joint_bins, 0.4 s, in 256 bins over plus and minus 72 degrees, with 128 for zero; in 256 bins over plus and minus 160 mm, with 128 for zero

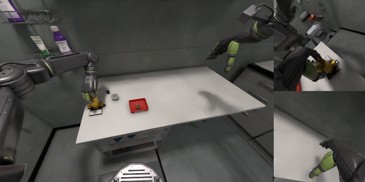R joints 100 66 -59 99 -99 98 -151, 474 -365 306, 0 0 -100, 100 0 0, 96, tips 15 -12 123, 21 106 124, 4 106 125, -13 107 122, -28 104 102. L joints 101 31 -110 65 123 -114 -149, 473 252 94, -1 0 -100, 100 -5 -1, 42, tips 16 -16 124, 23 -74 126, 6 -73 125, -10 -41 59, -22 -40 53. Torso joints 305. Camera 105 -3 494, 72 -1 -69, -2 -100 0

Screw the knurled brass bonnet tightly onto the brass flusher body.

128 128 128 128 128 128 128 255 128 128 128 128 128 128 128 128 128 128 128 128 128 128 128 128 128 128 129 127 128 127 73 126 128 128 128 128 128 128 128 128 128 127 127 128 127 128 128
